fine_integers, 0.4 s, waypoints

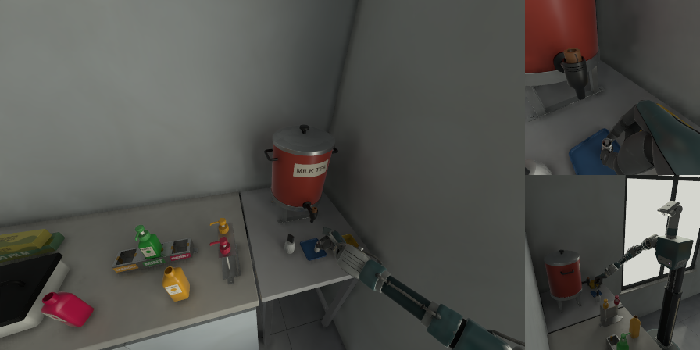R 490 -379 60, 47 32 -83, 56 -83 0, 5, tips 15 32 124, 16 58 126, 7 45 63, -10 43 56, -22 41 51. Base. Camera 136 -30 724, 78 -22 -58, -28 -96 0
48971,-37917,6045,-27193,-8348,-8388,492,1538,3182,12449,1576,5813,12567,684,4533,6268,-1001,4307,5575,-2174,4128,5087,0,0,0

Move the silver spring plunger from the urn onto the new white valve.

48857,-37976,5871,-27108,-8489,-8364,372,1496,3128,12449,1577,5820,12568,681,4539,6266,-1034,4251,5581,-2133,4127,5085,-7,-7,-1
